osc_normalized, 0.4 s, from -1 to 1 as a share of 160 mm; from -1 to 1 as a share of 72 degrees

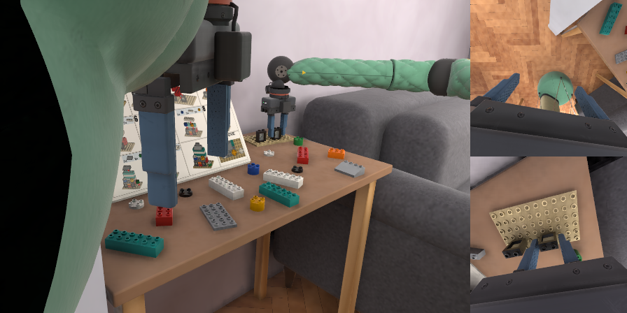R 865 -365 772, 0 0 -100, -29 -96 0, 39. L 407 434 995, 0 0 -100, 41 -91 0, 110. Base. Camera 177 645 1113, 62 -71 -34, -75 -66 3

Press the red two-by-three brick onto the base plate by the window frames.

[-0.074, 0.160, 0.301, 0.000, 0.000, 0.017, 0.30, -0.001, -0.001, 0.001, 0.000, 0.000, 0.000, -1.00, 0.000, 0.000, 0.000]
